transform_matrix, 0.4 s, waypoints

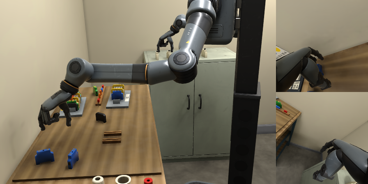R 418 -481 172, 0 -1 -100, 100 0 0, 47, tips 16 3 123, 27 89 125, 6 44 75, -13 40 67. L 516 617 113, 0 0 -100, -70 -71 -1, 48, tips 16 -2 123, 28 -90 125, 6 -44 75, -13 -40 67. Base. Camera -106 1371 546, 35 -88 -33, -93 -35 -5
right matrix: -0.005 1.000 0.005 0.418 1.000 0.005 -0.012 -0.481 -0.012 0.005 -1.000 0.172; gripper: 0.047; thumb: 0.016 0.003 0.123; index: 0.027 0.089 0.125; middle: 0.006 0.044 0.075; ring: -0.013 0.040 0.067
left matrix: 0.710 -0.704 0.004 0.516 -0.704 -0.710 0.004 0.617 0.000 -0.006 -1.000 0.113; gripper: 0.048; thumb: 0.016 -0.002 0.123; index: 0.028 -0.090 0.125; middle: 0.006 -0.044 0.075; ring: -0.013 -0.040 0.067
base: 0.000 0.000 0.000

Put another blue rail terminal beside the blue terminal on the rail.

right matrix: -0.005 1.000 0.004 0.418 1.000 0.005 -0.012 -0.481 -0.012 0.004 -1.000 0.172
left matrix: 0.740 -0.673 0.002 0.516 -0.673 -0.740 0.012 0.699 -0.006 -0.010 -1.000 0.091; index: 0.027 -0.090 0.125; ring: -0.013 -0.040 0.066
